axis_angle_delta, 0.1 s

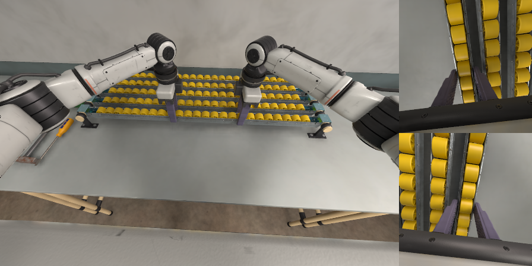R 558 -135 58, 0 0 -100, -100 0 0, 40. L 560 125 58, 0 0 -100, 100 -1 0, 40. Base. Head 3 54. Camera 142 4 523, 58 3 -81, 5 -100 0

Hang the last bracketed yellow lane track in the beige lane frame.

right position: 0.0 0.0 0.0; rotation: -0.55 -0.41 -0.73 0.1; gripper: 5.5
left position: 0.0 0.0 -0.1; rotation: -0.64 0.02 0.77 0.1; gripper: 5.5
base: 0.0 0.0 0.0
head: 0.1 0.0
